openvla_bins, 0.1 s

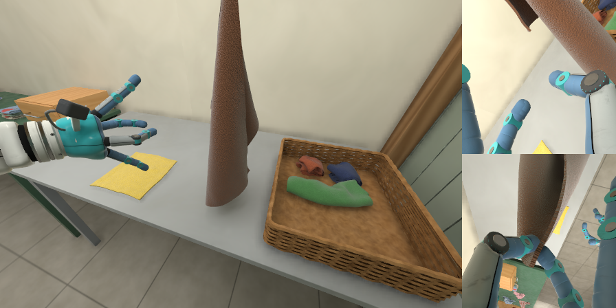R -2 -309 252, -21 61 76, -80 33 -49, 0, tips 0 -9 121, 83 0 119, 0 4 118, -75 0 122. L -177 -53 341, 69 -24 68, 71 42 -56, 31, tips 0 22 123, 93 0 112, 0 -22 123, -94 0 111. Base. Head 3 35. Camera 502, 0 -81 -58

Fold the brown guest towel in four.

128 128 128 125 135 137 0 128 128 128 128 128 128 128 128 128 128 128 128 131 128 128 129 127 127 60 128 128 128 128 128 128 128 128 128 128 128 128 128 128 128 128 128
